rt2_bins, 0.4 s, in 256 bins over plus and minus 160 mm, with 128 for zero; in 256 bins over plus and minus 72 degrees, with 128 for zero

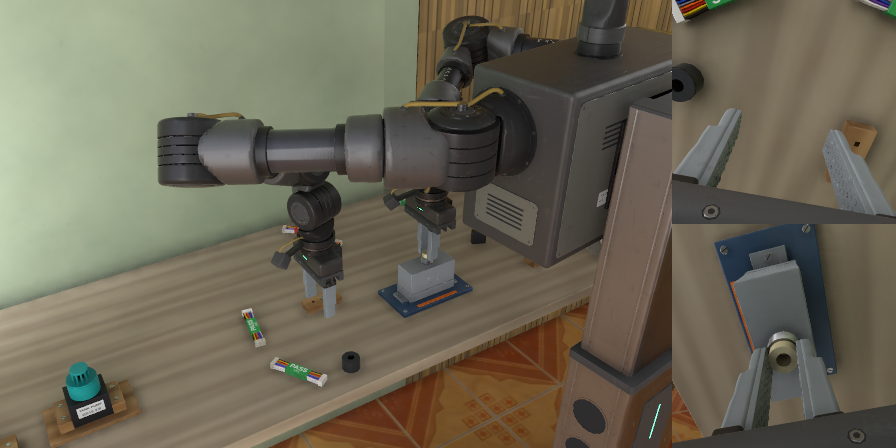R 318 67 108, 0 0 -100, 99 -11 0, 20. L 336 328 89, -1 0 -100, 99 -11 -1, 64. Base. Camera -515 884 858, 70 -50 -51, -59 -81 -3

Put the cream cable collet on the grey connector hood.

0 128 128 128 128 128 128 175 128 128 128 128 128 128 107 128 128 128
